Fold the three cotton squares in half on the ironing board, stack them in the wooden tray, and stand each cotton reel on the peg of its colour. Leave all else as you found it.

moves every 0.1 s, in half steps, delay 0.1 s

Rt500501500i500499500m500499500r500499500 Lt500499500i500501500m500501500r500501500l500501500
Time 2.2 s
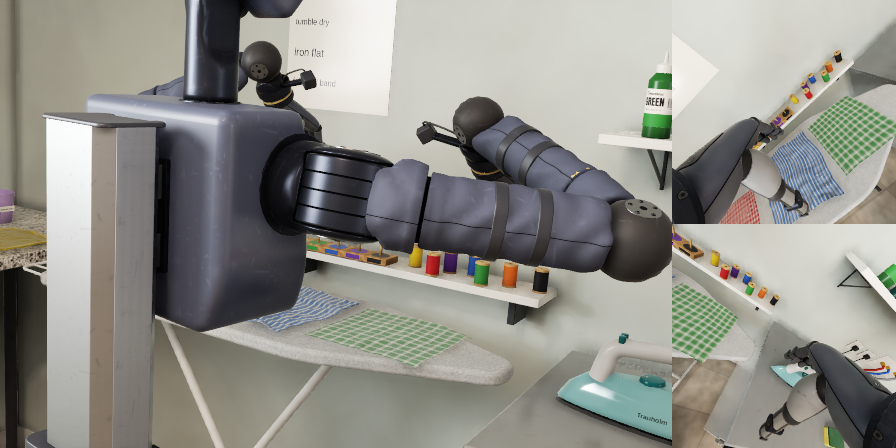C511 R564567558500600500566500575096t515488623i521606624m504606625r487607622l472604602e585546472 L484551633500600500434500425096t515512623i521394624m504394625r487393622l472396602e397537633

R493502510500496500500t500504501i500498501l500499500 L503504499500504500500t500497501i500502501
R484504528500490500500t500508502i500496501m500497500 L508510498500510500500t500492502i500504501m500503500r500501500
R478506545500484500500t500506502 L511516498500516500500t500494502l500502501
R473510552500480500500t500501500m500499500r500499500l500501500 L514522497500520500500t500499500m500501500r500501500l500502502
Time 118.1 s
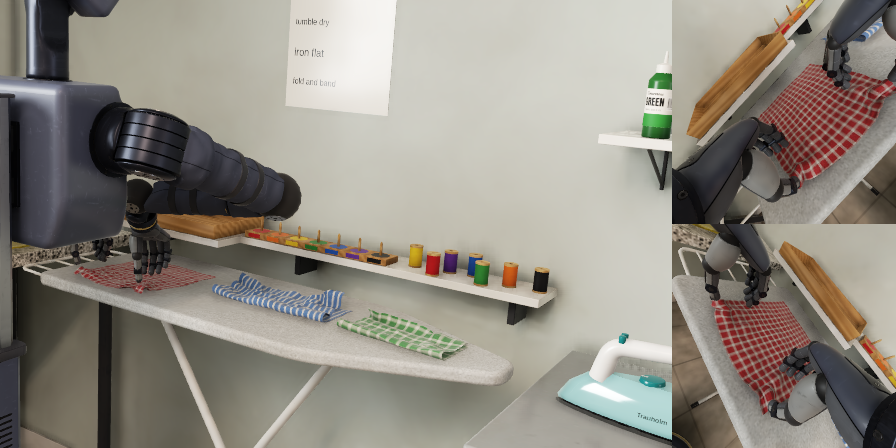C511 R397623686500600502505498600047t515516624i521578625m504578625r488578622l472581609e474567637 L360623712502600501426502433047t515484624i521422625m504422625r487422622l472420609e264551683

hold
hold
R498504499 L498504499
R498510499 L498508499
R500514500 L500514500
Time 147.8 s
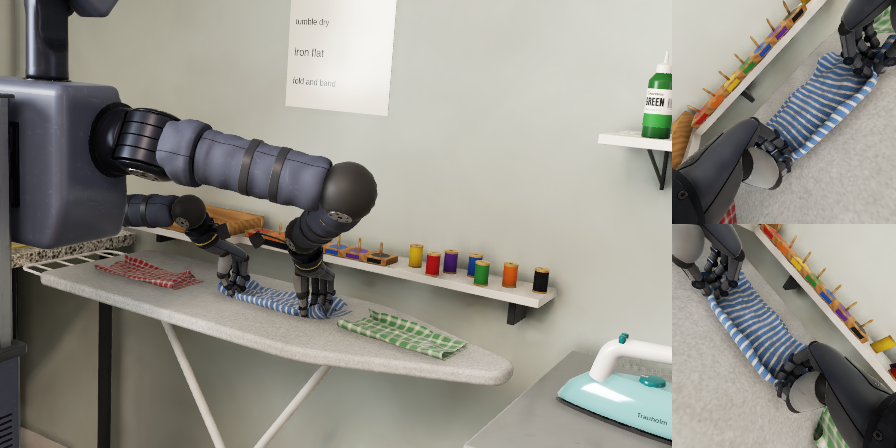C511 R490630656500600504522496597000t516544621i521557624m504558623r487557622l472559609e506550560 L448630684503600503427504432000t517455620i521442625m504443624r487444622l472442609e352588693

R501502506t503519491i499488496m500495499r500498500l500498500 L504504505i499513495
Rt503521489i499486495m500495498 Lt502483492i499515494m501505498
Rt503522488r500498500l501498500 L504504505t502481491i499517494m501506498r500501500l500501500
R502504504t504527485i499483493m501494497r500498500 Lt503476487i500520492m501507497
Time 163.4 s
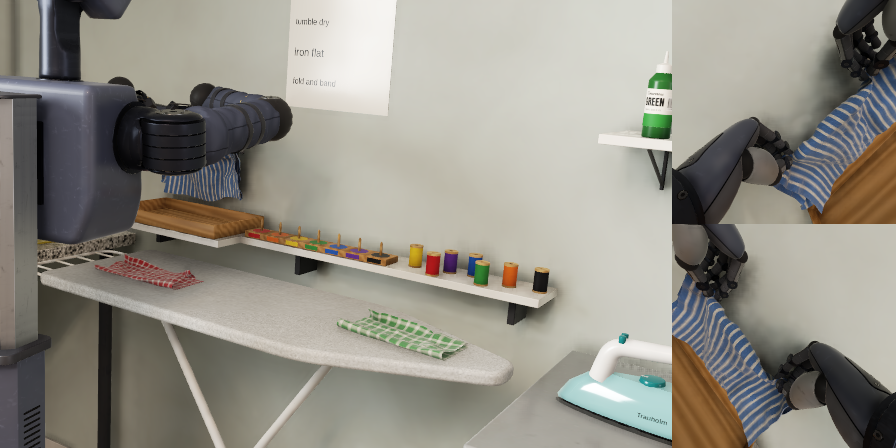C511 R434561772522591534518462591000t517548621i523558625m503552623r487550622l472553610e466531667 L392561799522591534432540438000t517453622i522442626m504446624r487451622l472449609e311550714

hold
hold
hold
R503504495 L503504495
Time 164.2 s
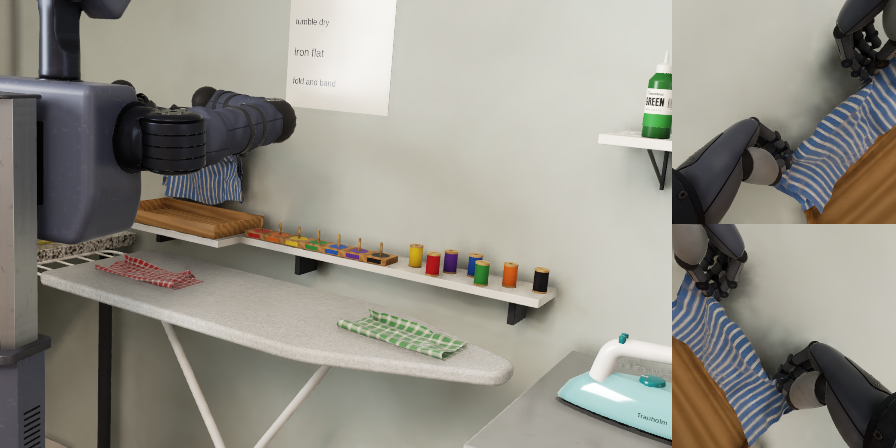C511 R436563770522591534518462591000t517548621i523558625m503552623r487550622l472553610e469532666 L394564797522591534432540438000t517453622i522442626m504446624r487451622l472449609e311552714

R502522497 L504522498
R500526500499500502500 L500526500499500502500
R500530500 L498528499
R500530500497500501500 L500530500497500501500
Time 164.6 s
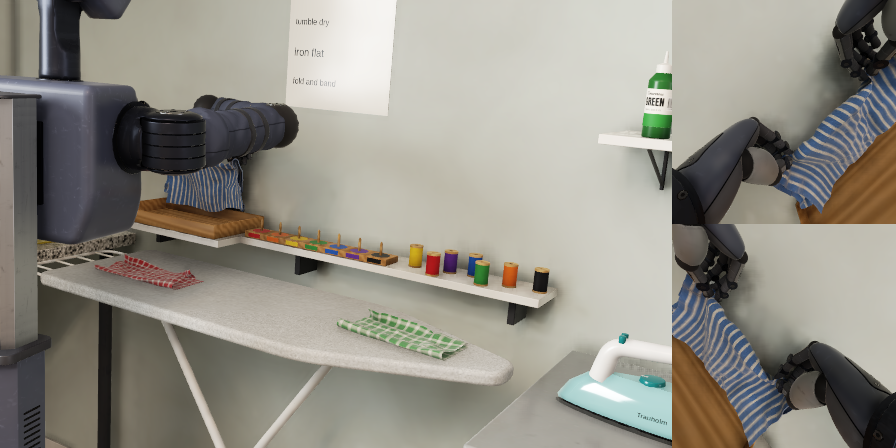C511 R436568770522592534518462591000t517548621i523558625m503552623r487550622l472553610e469534666 L395568796522592534432539438000t517453622i522442626m504446624r487451622l472449609e311554713

R501530498497500501500 L501532498497500501500
R497532493496500502500 L499532494496500502500
R495532490496500502500 L494532491495500504500
R492530487496500502500 L490530486495500504500
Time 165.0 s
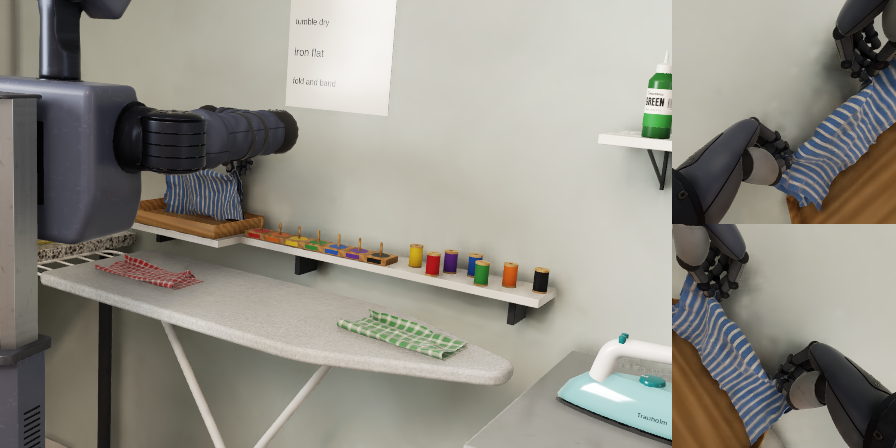C511 R435575769520593531518465592000t517548621i523558625m503552623r487550622l472553610e469537666 L395575796521593532431537437000t517453622i522442626m504446624r487451622l472449609e311557713

R489530483495500504500 L489530483495500504500
R490530482494500506500 L489530483495500504500
R490528482492500505500 L489528483492500505500
R488528482492500505500 L489528481492500505500
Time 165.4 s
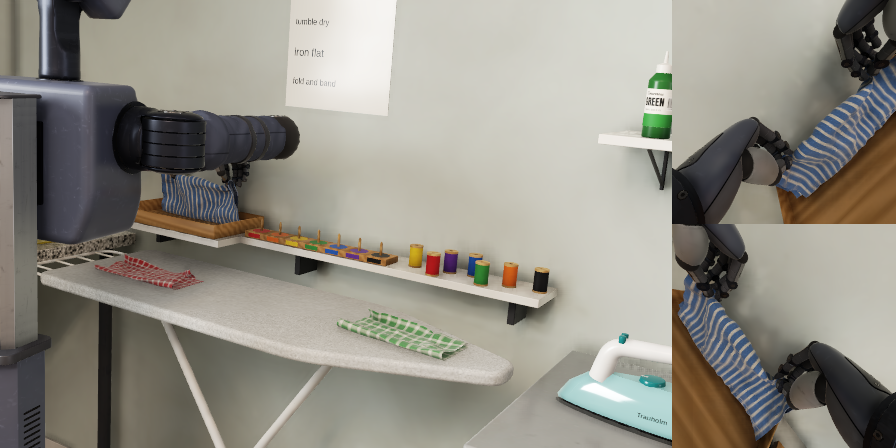C511 R433582765518595528519469593000t517548621i523558625m503552623r487550622l472553610e470540665 L392582792518594528430532436000t517454622i522442626m504446624r487451622l472449609e308559711

R486528481491500506500 L487526480492502505500e483500496
R487526480491500506500 L487526480491502506500
R487524480491500506500 L487524480491500506500
R487524480491500506500 L490524479490500505500
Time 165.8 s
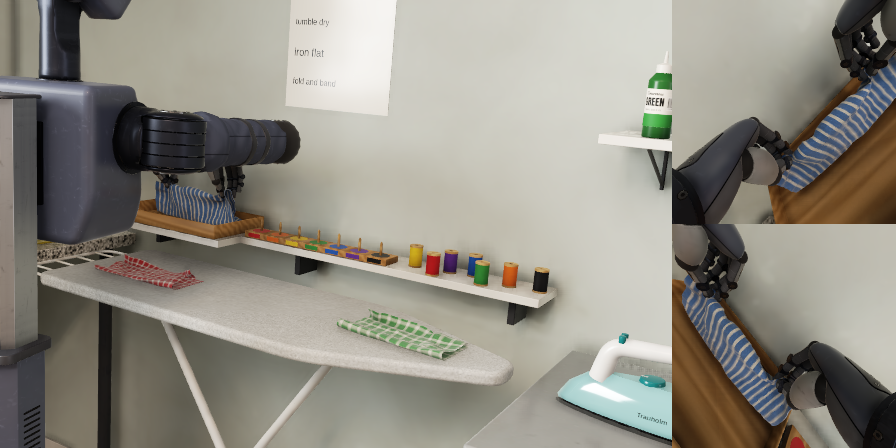C511 R430588761513597521520476595000t517548621i523558625m503552623r487550622l472553610e471542665 L389588788514597522429525435000t517454622i522442626m504446624r487451622l472449609e305560711

R489524481491500506500 L489524481490500505500
R489524481490500505500 L489524481491500506500
R490522482491500503500 L488524482491500506500
R489520483492500505500 L489522483491500506500
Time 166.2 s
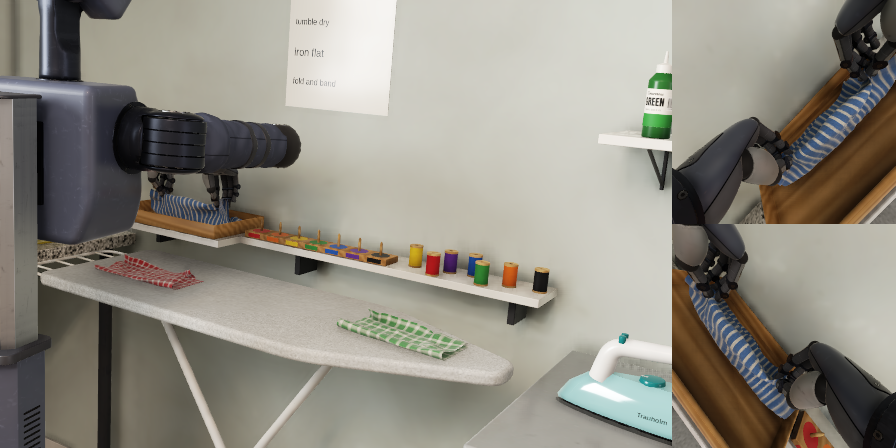C511 R427594757509599514521484596000t517548621i523558625m503552623r487550622l472553610e471544664 L387594783510598515428517433000t517454622i522442626m504446624r487451622l472449609e303561710

R489520483491500506500 L489520483491500506500
R491520485491500506500 L491518485492500505500
R493518486492500505500 L491518485492500505500
R492516487492500505500 L493516486492500505500
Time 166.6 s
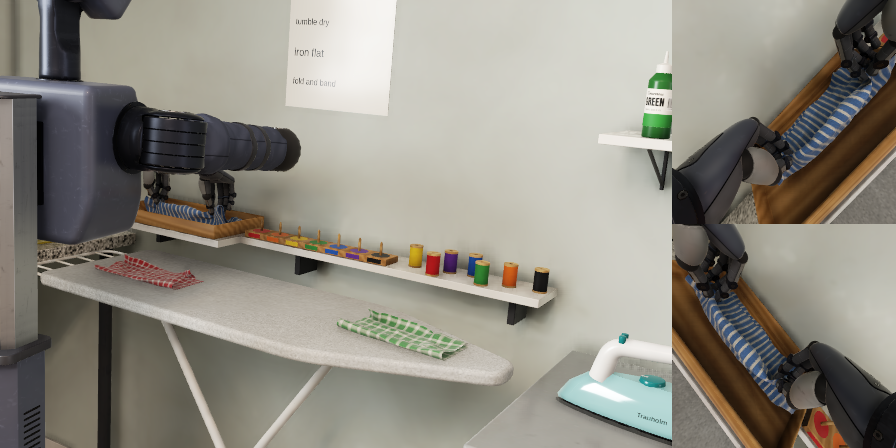C511 R425599753505600508522491597000t517548621i523558625m503552623r487550622l472553610e471547664 L384599779505600508427509432000t517454622i522442626m504446624r487451622l472449609e302562709

R492514487492500505500 L493514488492500505500
R493514488495500504500 L493514488495500504500
R494510491496500502500 L494512491495500504500
R496506495 L496506495
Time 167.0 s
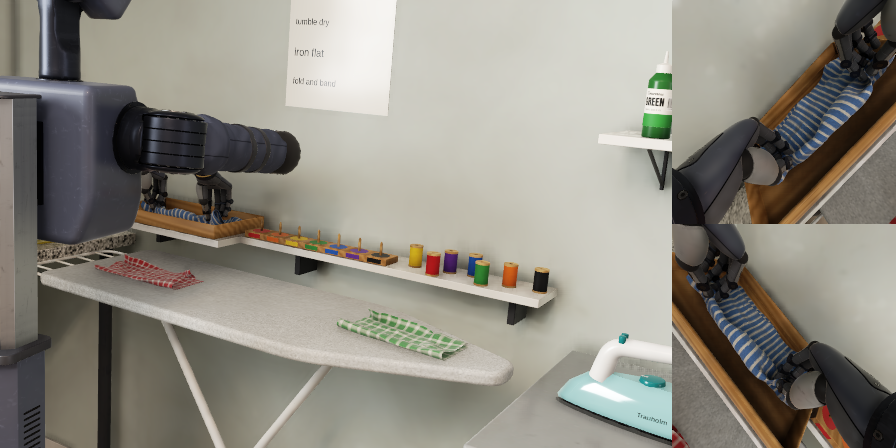C511 R423602750502600504522496597000t517548621i523558625m503552623r487550622l472553610e471548664 L382602777502600504427504432000t517454622i522442626m504446624r487451622l472449609e301562709

hold
hold
hold
R499502494498500503500 L498502496497500501500
R497504491495500504500 L495504492496500502500
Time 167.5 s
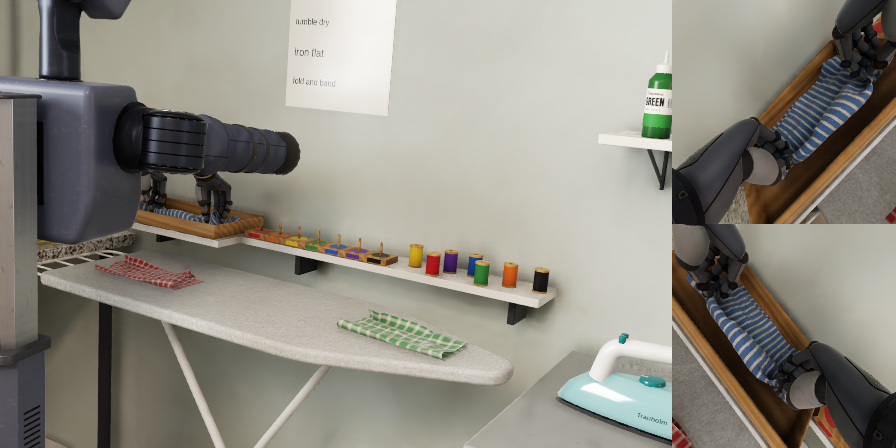C511 R423602750501600502522498597000t517548621i523558625m503552623r487550622l472553610e471548664 L382602776502600502427502432000t517454622i522442626m504446624r487451622l472449609e301562709

R493506488492500505500 L493506488494500506500
R492508487492500505500 L492508487492500505500
R493508488492500505500 L493506488492500505500
R494506491495500504500 L495506490493500503500
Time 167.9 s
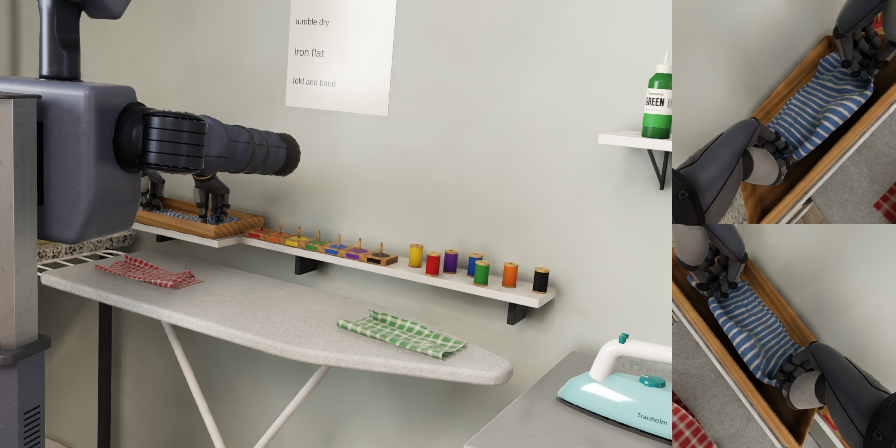C511 R421604747498600497522504597000t517548621i523558625m503552623r487550622l472553610e471549664 L380604773498600497427497431000t517454622i522442626m504446624r487451622l472449609e301562709

L497502493496500502500
R499500497
L500500500
hold
hold
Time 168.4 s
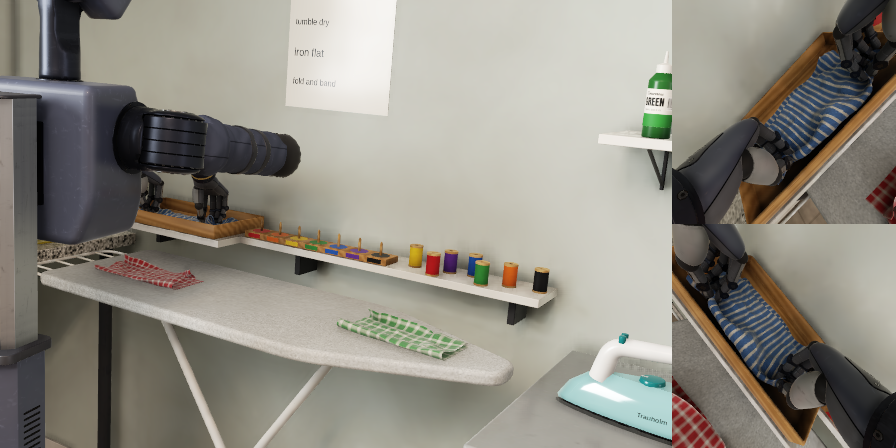C511 R420604746497600496522505597000t517548621i523558625m503552623r487550622l472553610e471549664 L380604772497600495427495432000t517454622i522442626m504446624r487451622l472449609e301562709

Rt504529482 Lm501510495
Rt502521489i497481493m501495498r500502500l500501500 Lt503477487i498522491m501507496r500498500l500498500
R500500500t500503499i497492497m501501500r500505500l500504500 Lt500495498i499510496m500501499r500494500l500495500
Rt499489503i498499499m501505501r500507500l501506500 Lt499509503i501502499m500496501r500492500l500493500
R500500500t498487504m500505502l500505500 Lt499511503i503502499m500496501r500493500
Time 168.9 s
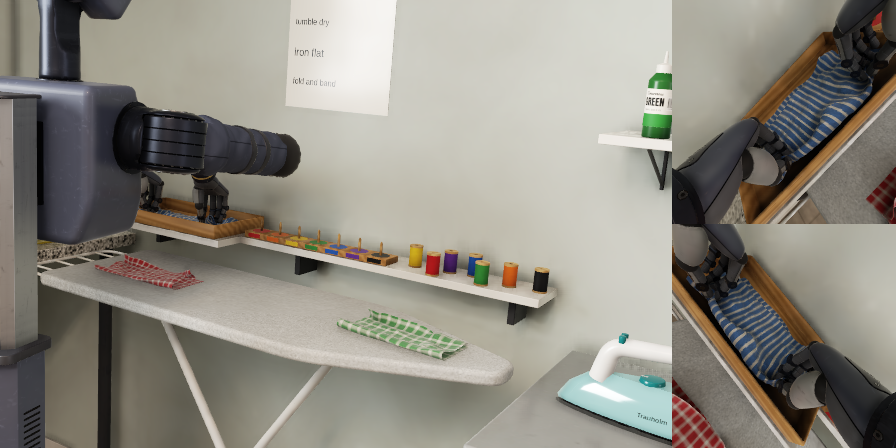C511 R421604746497600496522505597000t516547621i522558626m504553624r487554622l472556609e471549664 L380604772497600495427495432000t516454622i520441626m504446624r487447622l472446609e301562709

Rt499487504i499499500m500504502l500503500 L502500501t498511503m500496501l500495500
Rt499492502i499503501m500504501r500504500l500504500 Lt499508501i500497500m500496501r500496500l500495500
Rt500497500 L500498500t500503500m500497500
Ri500502500m500501500
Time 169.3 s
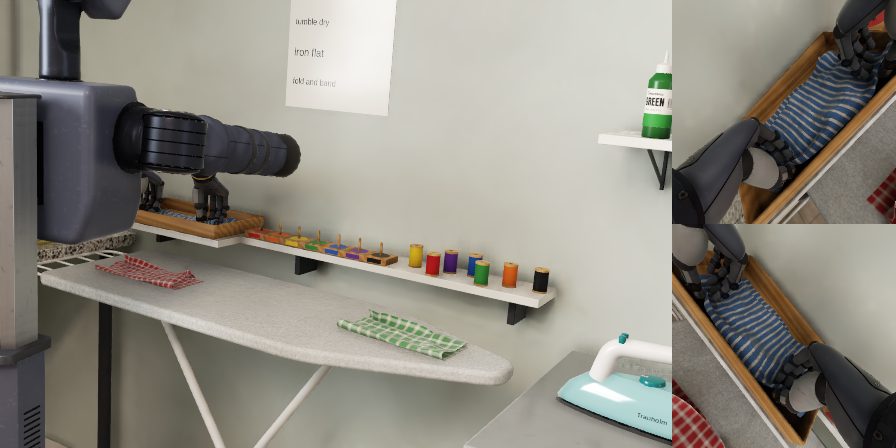C511 R421604746497600496522505597011t515533625i521559626m504559626r487559622l472561609e471549664 L380605773497600495427495432011t514467625i521441625m504441626r487441622l472439609e302562709

hold
Rt500498500i500503500m500502500r500502500l500503500 Lt500502500i500497500m500497500r500497500l500497500
R502498501i500503500
Rr500502500
Rm500501500
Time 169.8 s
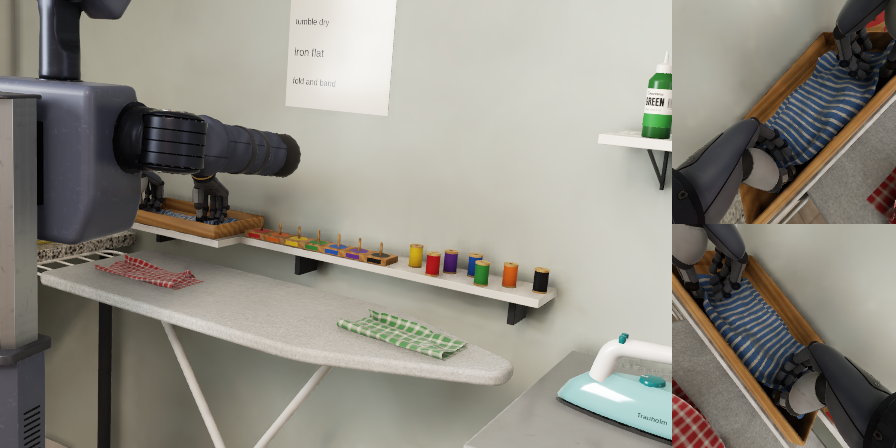C511 R421604746497600496522505597015t515532625i521562626m504562626r487562622l472565610e471549664 L380604773497600495427495432016t514468625i521438625m504437625r487437622l472435609e301562709

hold
L500498500
Rt500497500i500502500m500503500r500502500l500502500 Lt501503500i500498500m500498500r500498500l501498500
R498492499 L500490500
R498480499i500502500r500502500l500502500 L501480498t500504500i500497500m500497500r500497500l500497500
R499462497t500498500i500502500m500502500r500502500l500502500 L499462497l500497500
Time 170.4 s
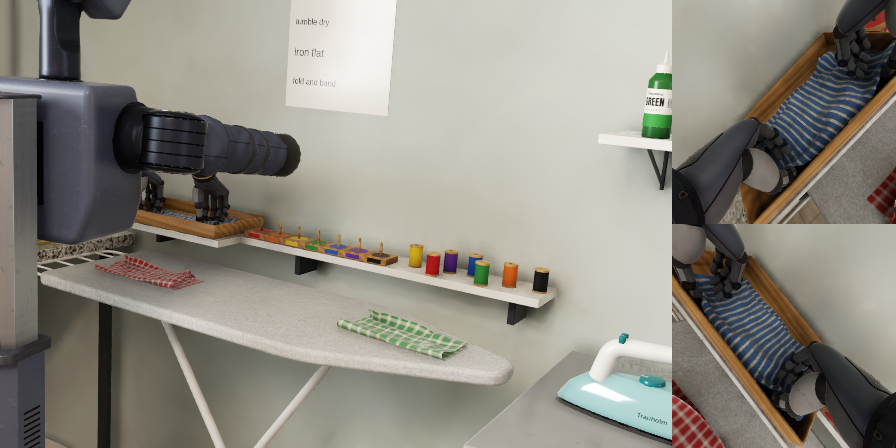C511 R421603746497600496522505597021t515529625i521564626m504565626r487565622l472567610e471548664 L380603773497600495427495432021t515471625i521436625m504435625r487435622l473433609e301561709

R499450494t500498500i500503500m500502500r500503500l500503500 L496450495t500503500i500497500m500497500r500497500l500497500
R497446493t500498500m500502500 L494446494501500498500m500498500
R494452491t501498500i500502500m500502500r500502500l500502500 L494452491t500502500i500497500m500498500r500498500l500498500
R492458490501500498500t501498500i500502500r500502500l500502500 L495458490503500499500e486478500
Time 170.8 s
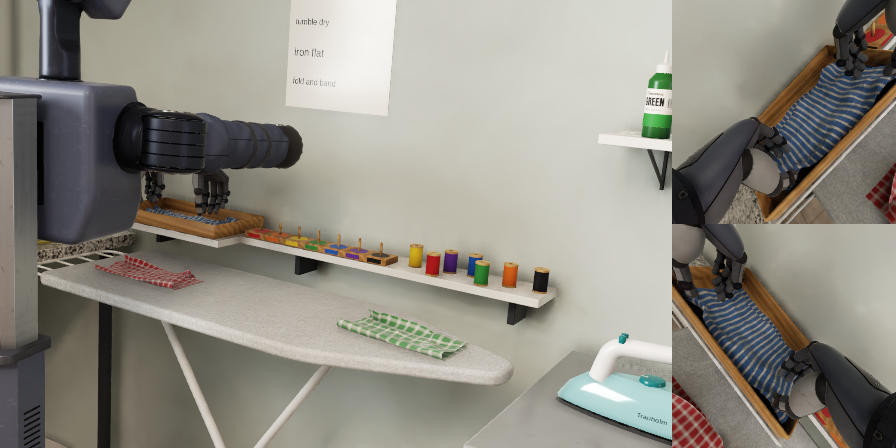C511 R420594746497600496522504597025t514527625i521567626m504567626r487568622l472570610e472544664 L379594772498600496427495432026t515474625i521433625m504432625r487432622l473430609e300558709

R493462488502500497500t500497500i500502500m500502500r500502500l500502500 L494462487504500498500t500502500i500498500m500498500r500498500l500498500
R492464487504500498500 L492464487504500498500m500499500
R490468486504500498500i500501500m500502500r500501500l500501500 L492468487t500502500i500499500m500499500l500498500
R492472487504500498500 L492472487503500499500r500499500
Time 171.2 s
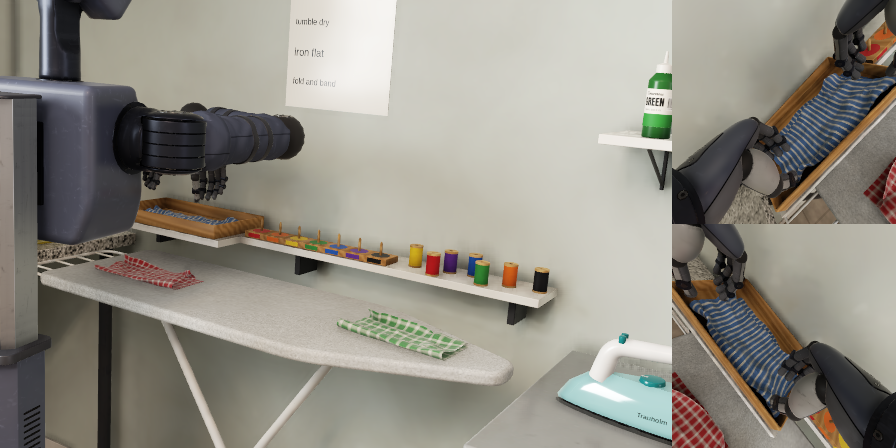C511 R419585743499600498522502597030t515524625i521569626m504569626r487570622l472572610e473539664 L378585770499600498427498431030t515476624i521430625m504430625r487430622l473428609e297555709

R495478490 L493478488504500498500
R497488493 L497488493
hold
hold
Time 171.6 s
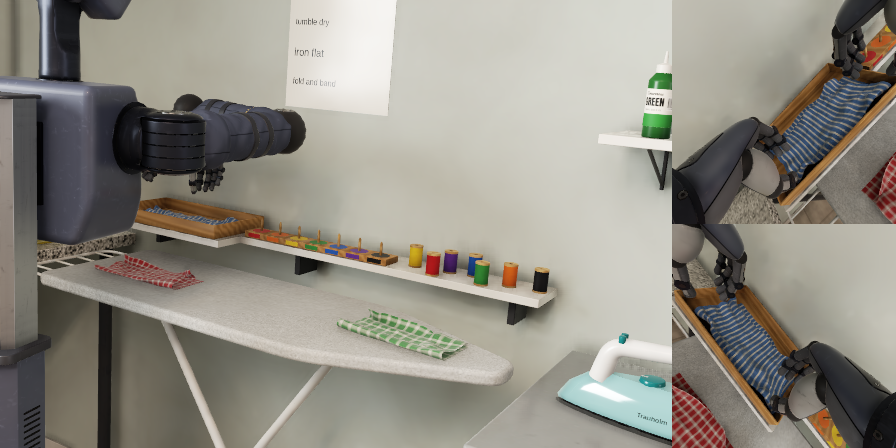C511 R417580741500600500522500597031t515524625i521570626m504570626r487570622l472572610e473537663 L376581767500600500427500431032t515477624i521430625m504430625r487429622l473427609e294553708

hold
hold
R501502484498498499500 L501500484497500501500
R502504468496496499500 L501504469496500502500
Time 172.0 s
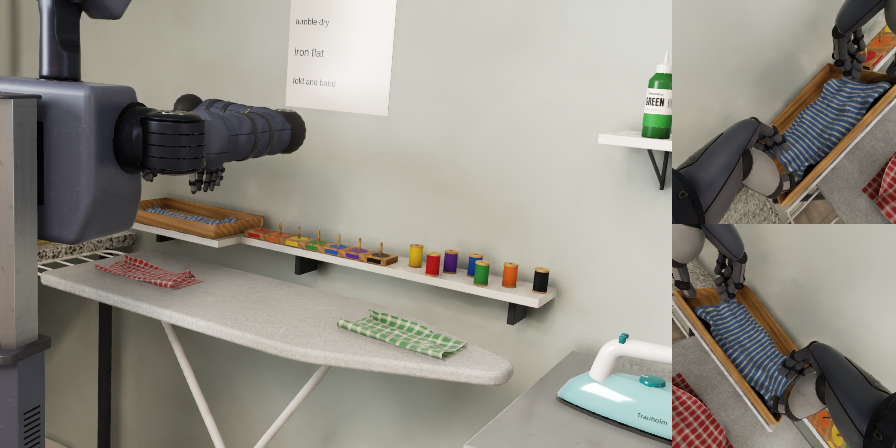C511 R417581741500600500522500597031t515524625i521570626m504570626r487570622l472572610e473537663 L376581768500600500427500431032t515477624i521430625m504430625r487429622l473427609e294553708

R502506456494496501500 L500506460497502505500
R503508452494496501500 L502508453496502507500
R502512449493494500500 L502512449494500506500
R501516448492494502500 L499518447494500506500
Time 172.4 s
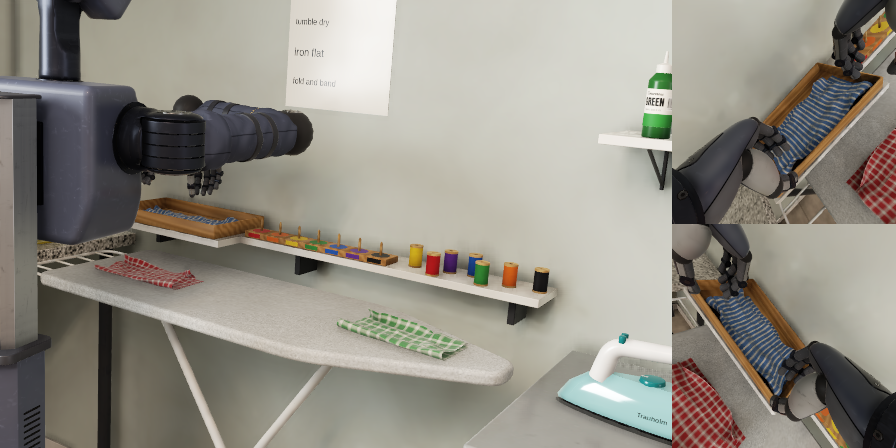C511 R418582732499600496519504598031t515524625i521570626m504570626r487570622l472572610e478537660 L376582759497600497427496432032t515477624i521430625m504430625r487429622l473427609e292554707

R499520447492494502500 L499522447494502506500
R500524445492496502500e523520484 L499524447494502506500e493504496
R499528447492496502500 L498528448495500504500e487504491
R497530450494496501500 L496532452495500504500
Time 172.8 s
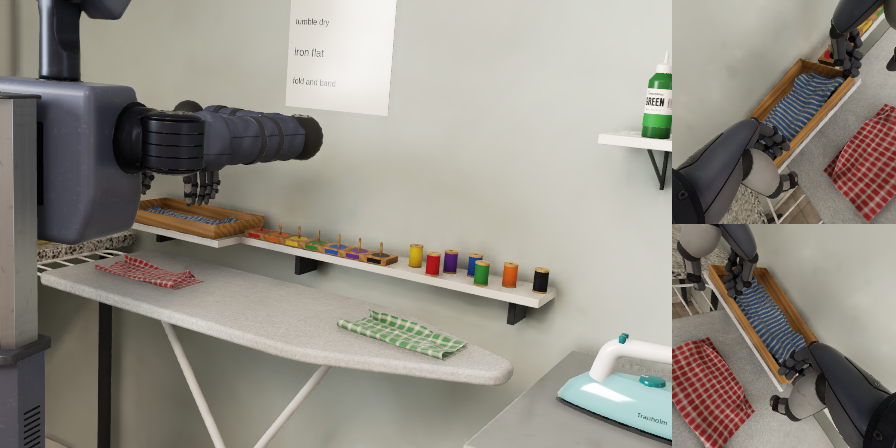C511 R417586720499600490515510598031t515524625i521570626m504570626r487570622l472572610e483539657 L376586747493600493427490433032t515477624i521430625m504430625r487429622l473427609e289555706

R493534455494496501500 L493534455
R490538460496496499500 L490536460498502503500
R489538466 L489540466
R488544471 L486544470
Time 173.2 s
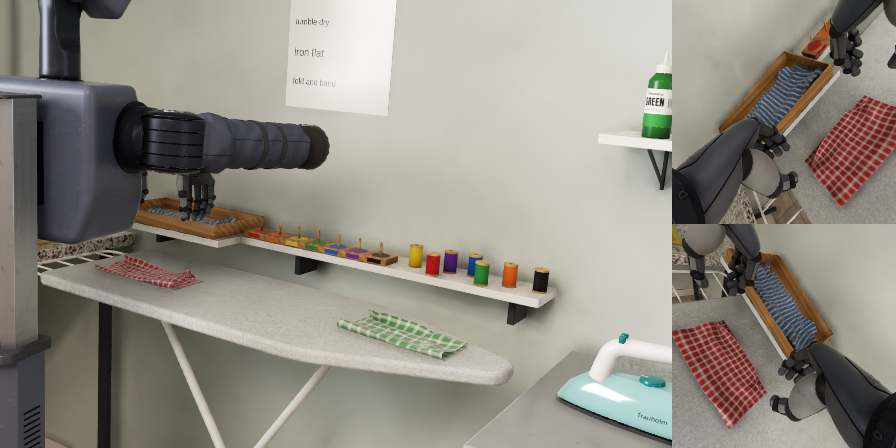C511 R416594710498599487512513598031t515524625i521570626m504570626r487570622l472572610e486543654 L374594737490599491427487433032t515477624i521430625m504430625r487429622l473427609e285557703

R486550474499500502500 L484548473
R483554475 L485554476
R485556479 L487558480
R489558483 L489558483
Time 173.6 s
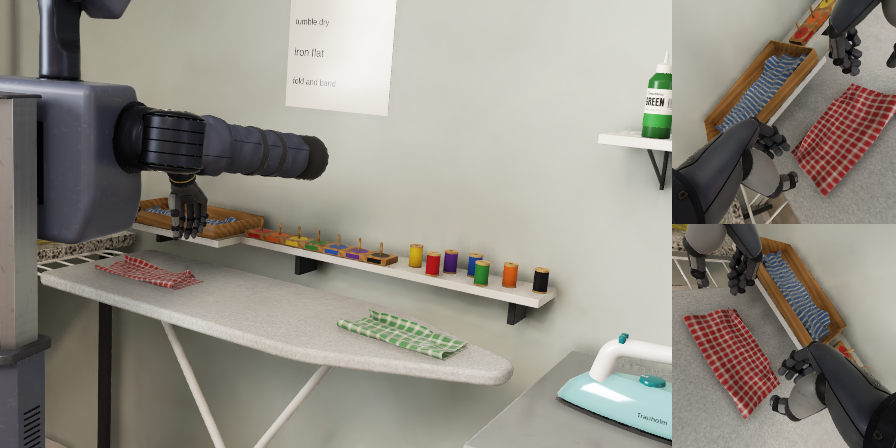C511 R413604704498599486512514598031t515524625i521570626m504570626r487570622l472572610e486549653 L371605731490599491426486434032t515477624i521430625m504430625r487429622l473427609e280561699

R492556490 L492554490
R496552495 L494552494
R500546500 L498546499
R502540504 L505540503
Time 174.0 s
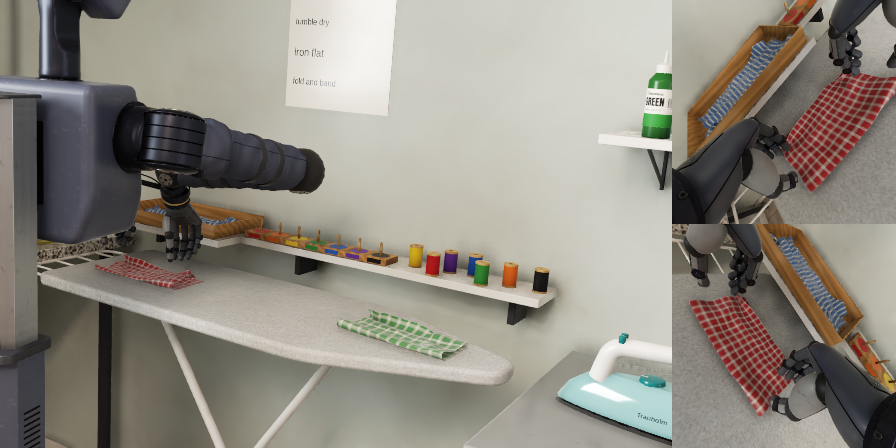C511 R411618702498599486512514598031t515524625i521570626m504570626r487570622l472572610e484557653 L369618729490599491426486434032t515477624i521430625m504430625r487429622l473427609e279566695

R506534506 L507534507e509508504
R505528508 L505528508
R504516505 L504516505
hold
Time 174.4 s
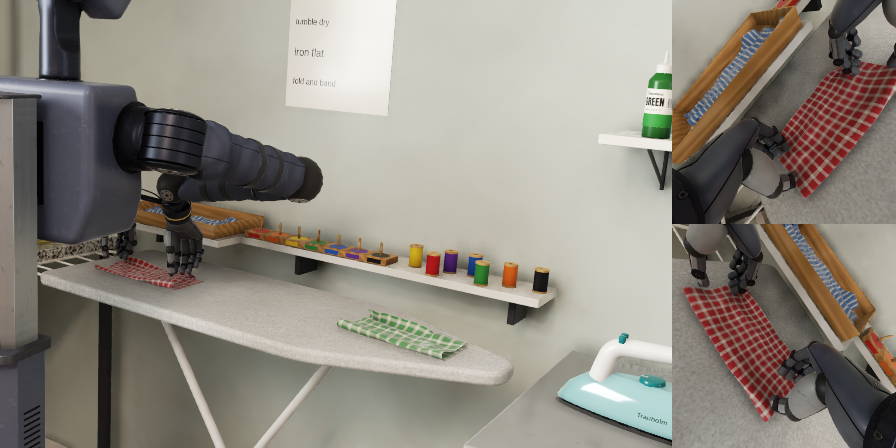C511 R412625703498599486512514598031t515524625i521570626m504570626r487570622l472572610e483560652 L370625730490599491426486434032t515477624i521430625m504430625r487429622l473427609e280568696

hold
hold
hold
R504502505 L502502504
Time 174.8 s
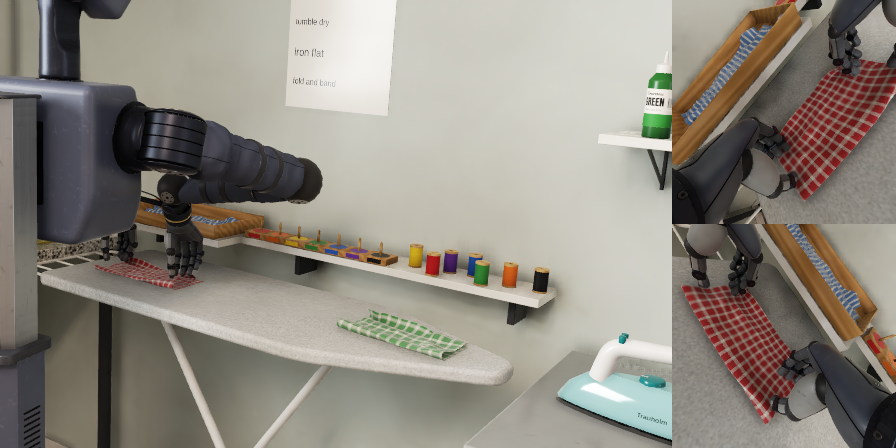C511 R412625703498599486512514598031t515524625i521570626m504570626r487570622l472572610e484560652 L370625730490599491426486434032t515477624i521430625m504430625r487429622l473427609e280568696

R506506509 L505504510
R508508513 L508506513
R509508515 L509508515
R511506517 L511508517
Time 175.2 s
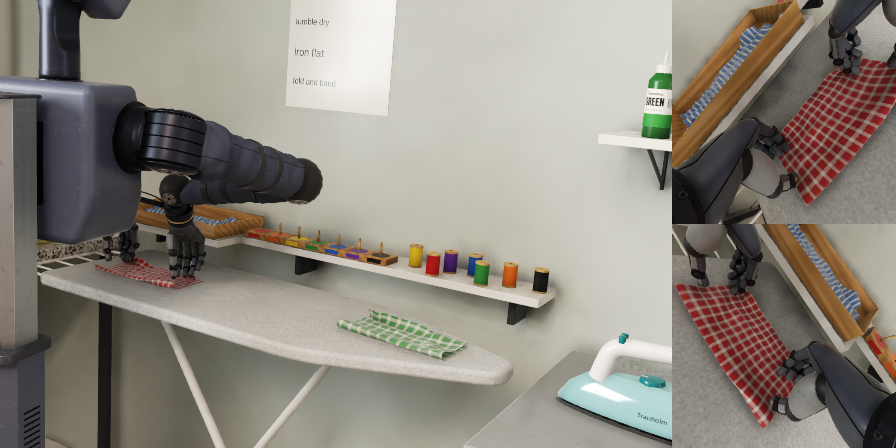C511 R413626705498599486512514598031t515524625i521570626m504570626r487570622l472572610e484560652 L371626732490599491426486434032t515477624i521430625m504430625r487429622l473427609e282568697

R511506517 L512506518
R511504517 L512504518
R511504517 L511504517
R510502514 L509502515
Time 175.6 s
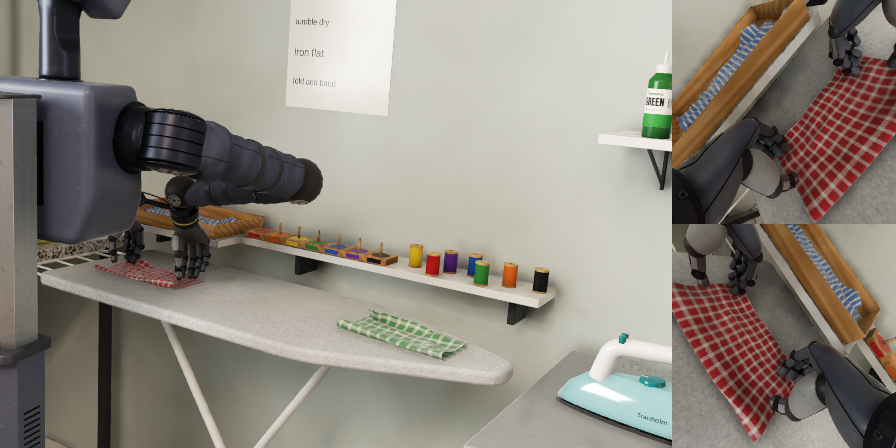C511 R416628709498599486512514598031t515524625i521570626m504570626r487570622l472572610e484560652 L374628736490599491426486434032t515477624i521430625m504430625r487429622l473427609e286570699

R507500512 L507500512
R503500507 L504500505
hold
hold
